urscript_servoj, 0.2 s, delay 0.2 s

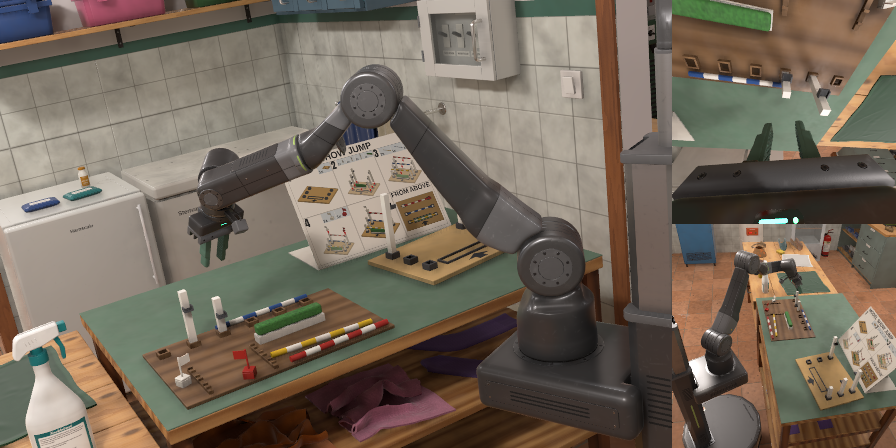R joints -27 47 58 -18 54 43, 740 213 194, 43 -7 -90, 14 99 -1, 31. Torso joints 470. Base. Camera -603 1297 763, 64 -71 -30, -77 -62 -16
servoj([-0.4705, 0.8245, 1.0122, -0.3206, 0.9503, 0.7518])
rq_move(183)
set_torso([0.470])
set_base([0.000, 0.000, 0.0000])

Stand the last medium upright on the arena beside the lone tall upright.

servoj([-0.5691, 1.0088, 0.7271, -0.3769, 1.1705, 1.0407])
set_base([0.000, 0.000, -0.0001])
